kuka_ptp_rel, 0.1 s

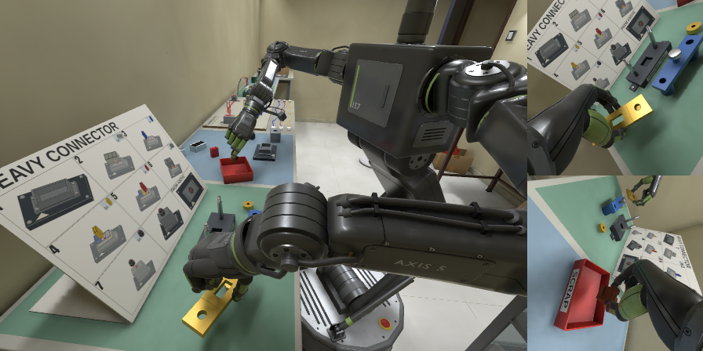R joints 104 68 -124 130 -136 33 -171, 432 -202 85, 43 -17 -88, 38 93 0, 13, tips 17 27 124, 17 66 125, 6 45 63, -10 43 56, -22 41 51. L joints 65 61 -69 90 92 -52 -26, 539 284 77, 4 0 -100, -68 73 -3, 34, tips 15 -22 124, 23 -71 125, 6 -71 125, -10 -43 56, -22 -42 51. Torso joints 387. Base. Camera 552 530 427, -26 -82 -51, -96 28 2

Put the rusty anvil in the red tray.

R: PTP_REL {A1 -2.50, A2 -0.36, A3 0.62, A4 -0.28, A5 -3.25, A6 0.04, A7 2.14}
R: GRIP(0.2)
L: GRIP(18.8)
